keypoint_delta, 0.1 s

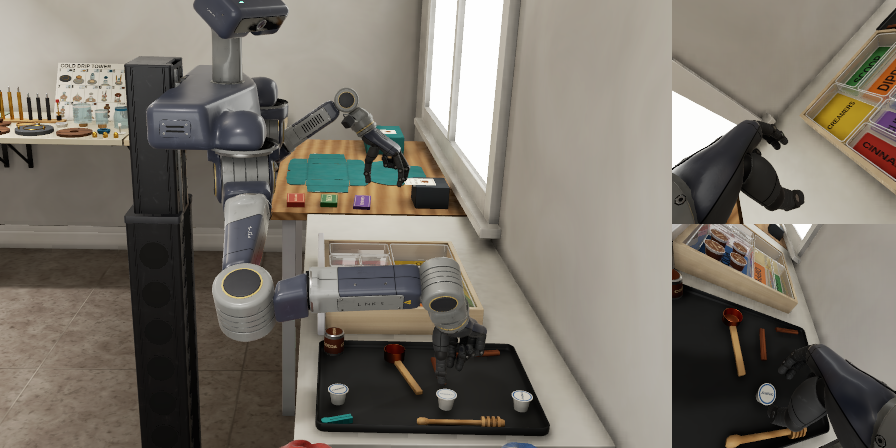R 214 672 1163, 0 100 -1, 48 1 88, 47, tips 15 16 124, 24 78 125, 7 78 125, -10 40 66, -21 39 60. L 143 549 1949, 0 100 0, -97 0 24, 70, tips 15 -4 124, 24 -89 126, 6 -89 125, -10 -40 66, -21 -39 60. Base. Camera 1531, 1 33 94, 100 -2 0

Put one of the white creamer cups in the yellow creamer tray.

R499504500503500504499500496t500500500i500500500m500500500r499500500l500500500 L500500500496500501504500499t500500500i500500500m500500500r500500500l500500500 B500500500
